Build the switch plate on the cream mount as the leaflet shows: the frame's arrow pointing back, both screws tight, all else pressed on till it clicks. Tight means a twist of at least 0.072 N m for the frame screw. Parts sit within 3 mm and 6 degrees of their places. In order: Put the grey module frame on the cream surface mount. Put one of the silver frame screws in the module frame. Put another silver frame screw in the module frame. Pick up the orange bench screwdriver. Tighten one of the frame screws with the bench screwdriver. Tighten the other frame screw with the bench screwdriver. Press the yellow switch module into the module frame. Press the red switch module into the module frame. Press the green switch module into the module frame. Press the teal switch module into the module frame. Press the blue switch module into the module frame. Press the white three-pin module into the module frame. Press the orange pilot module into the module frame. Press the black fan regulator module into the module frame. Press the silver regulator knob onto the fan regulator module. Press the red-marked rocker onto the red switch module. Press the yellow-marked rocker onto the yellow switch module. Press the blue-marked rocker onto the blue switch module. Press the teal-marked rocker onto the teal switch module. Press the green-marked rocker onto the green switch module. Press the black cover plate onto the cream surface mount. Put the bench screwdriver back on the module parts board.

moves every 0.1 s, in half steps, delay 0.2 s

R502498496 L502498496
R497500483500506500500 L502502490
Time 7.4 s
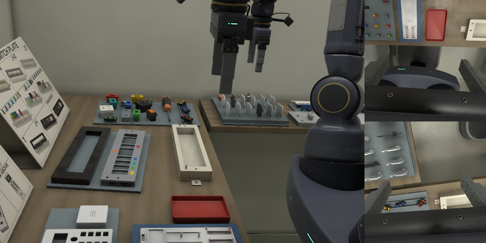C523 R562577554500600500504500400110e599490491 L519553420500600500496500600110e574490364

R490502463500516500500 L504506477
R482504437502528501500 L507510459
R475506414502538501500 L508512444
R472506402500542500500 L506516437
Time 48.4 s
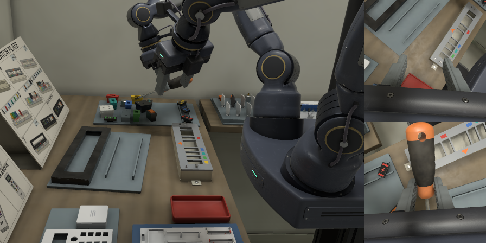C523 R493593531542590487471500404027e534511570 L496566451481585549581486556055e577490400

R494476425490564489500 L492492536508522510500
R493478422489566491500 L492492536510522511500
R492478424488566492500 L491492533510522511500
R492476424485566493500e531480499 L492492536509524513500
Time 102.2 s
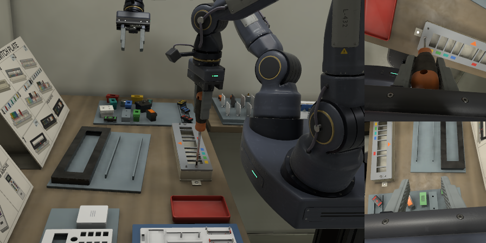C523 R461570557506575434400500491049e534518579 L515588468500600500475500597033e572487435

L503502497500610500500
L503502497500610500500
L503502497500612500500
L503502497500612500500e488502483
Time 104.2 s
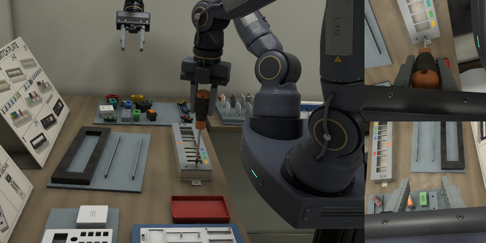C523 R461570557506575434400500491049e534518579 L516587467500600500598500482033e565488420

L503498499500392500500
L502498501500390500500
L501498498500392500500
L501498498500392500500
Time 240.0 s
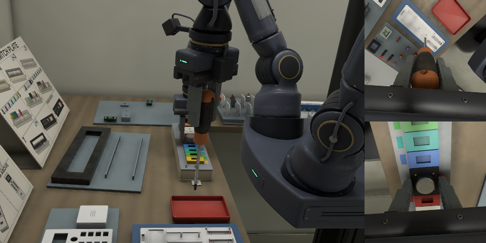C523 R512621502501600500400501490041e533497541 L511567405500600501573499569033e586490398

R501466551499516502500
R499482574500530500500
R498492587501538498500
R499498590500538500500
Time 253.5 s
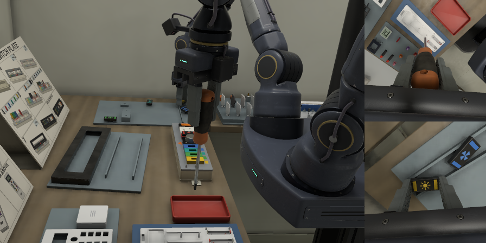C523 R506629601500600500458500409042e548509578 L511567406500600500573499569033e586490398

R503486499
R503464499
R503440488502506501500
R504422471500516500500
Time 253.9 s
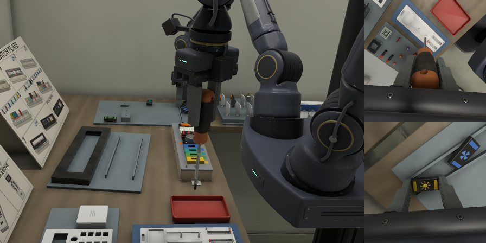C523 R506628601501600500458500409042e548508578 L511567406500600500573499569033e586490398

R505428445500522500500
R507458417500524500500
R509484403500524500500
R509494397498524499500
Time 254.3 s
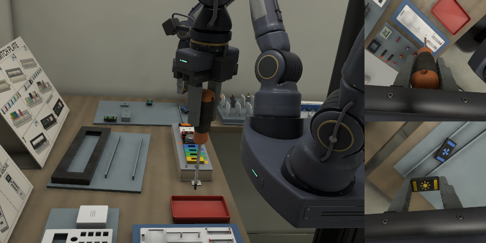C523 R507614595500600500449500414042e555500569 L511567406500600500573500569033e586490398

R509498397498522499500
R510498395500524500500
R508498394499524502500
R508498394499524502500
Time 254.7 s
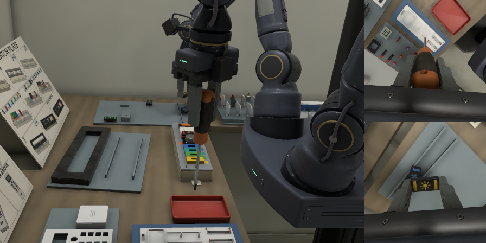C523 R508612574501600500435500424042e558495563 L511567406500600500573499569033e586490398

R510500395498524499500
R509498397498526499500
R508498399498526499500
R509500397499524502500
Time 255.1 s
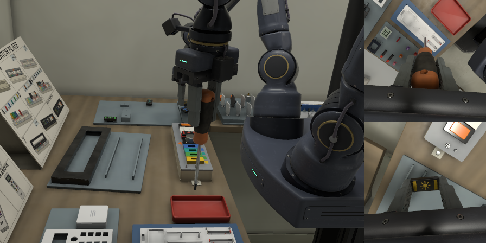C523 R510612551500600500423500437042e559493559 L511567405500600500573499569033e586490398

R510500395499524502500e466504489
R510498395498524499500
R508498400498526499500
R507500396498526499500
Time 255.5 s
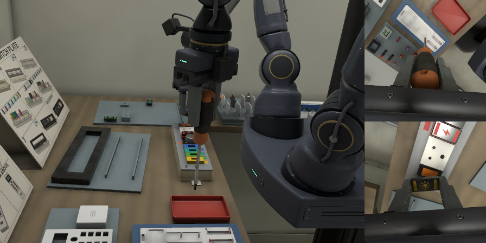C523 R511612528500600500412500452042e553493556 L511567405500600500573499569033e586489398

R508500394499526502500
R509498397499524502500
R509498397498524499500
R508498399498524499500
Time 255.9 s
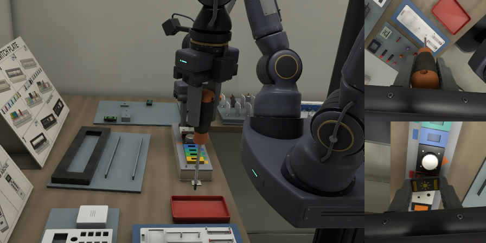C523 R512612507500600500405500469042e542495548 L511567405500600500573499569033e586489398

R509502403499522502500e461512436
R507504411499518502500e464514438
R505512434498512499500
R505522459
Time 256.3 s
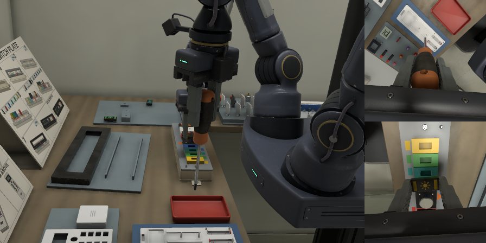C523 R514612484500600500401500485042e533496534 L511567405500600500573499569033e586490398

R505522480
hold
R500500500
hold
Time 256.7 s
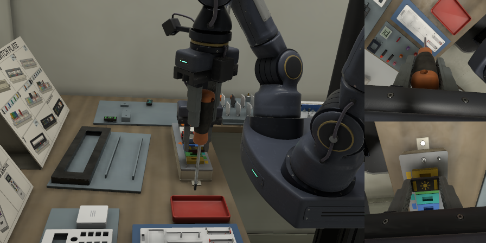C523 R515616474500600500400500491042e528499525 L511567405500600501573499569033e586489398

hold
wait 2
R503500503
hold
hold
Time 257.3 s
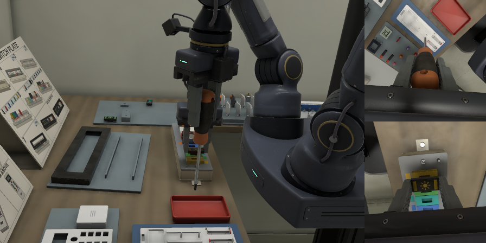C523 R515616474500600499400500490042e528499525 L511567405500600501573499569033e586489398

hold
R501502503
R502506501
R502510501
R502510501e500500485
R502510501
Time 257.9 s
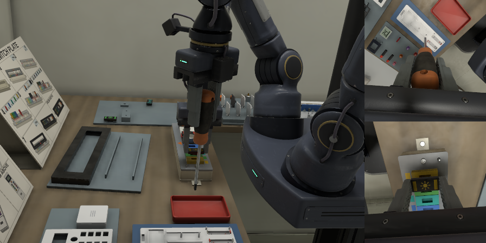C523 R515617474500600500400500490042e527499524 L511567405500600501573499569033e586489398

R502510501
R502510501e503500484
R502508501e506498481
R502508501e505498485
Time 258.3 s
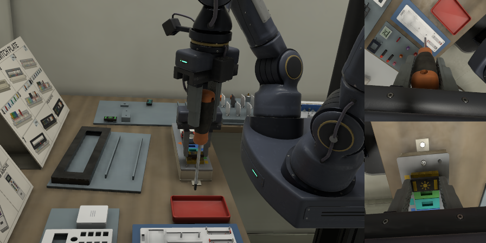C523 R515620474500600500400500490042e527500522 L511567405500600501573499569033e586489398

R502508501e502500486
R502508501e502500486
R502510501e501502483
R500514500e499504482
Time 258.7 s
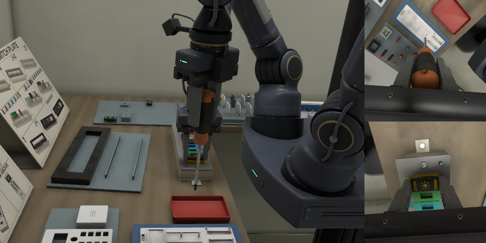C523 R515622474500600500400500490042e528499518 L511567405500600501573499569033e586489398

R502500501500500500500e499500502
hold
hold
hold
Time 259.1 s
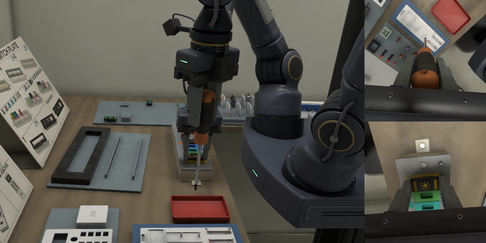C523 R515622474500600500400500490042e529499517 L511567405500600501573499569033e586489398

hold
hold
R500498500
hold
hold
hold
R500500500500500500515
R500500500500500500512
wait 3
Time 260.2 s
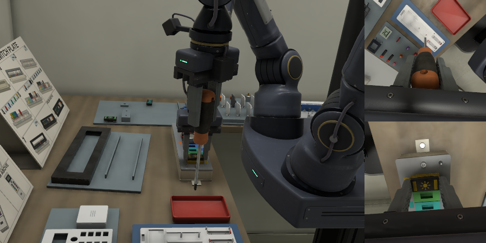C523 R515622474500600500400500490042e529499517 L511567405500600501573499569033e586489398

hold
R503496503
R502478510
R501460522500502500500
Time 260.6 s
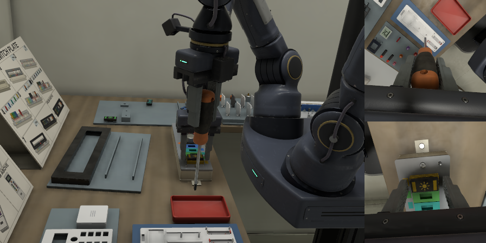C523 R514622474500600500400500490054e528499517 L511567405500600501573499569033e586489398

R500462555500514500500
R499474585500526500500
R497488599500532500500
R495496603501534498500
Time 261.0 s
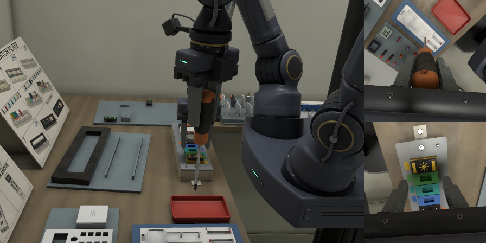C523 R514615482500600500400500497054e533496525 L511567405500600501573499569033e586489398

R496500601501534498500
R498500602500536500500
R498500602500536500500
R497498604501536498500
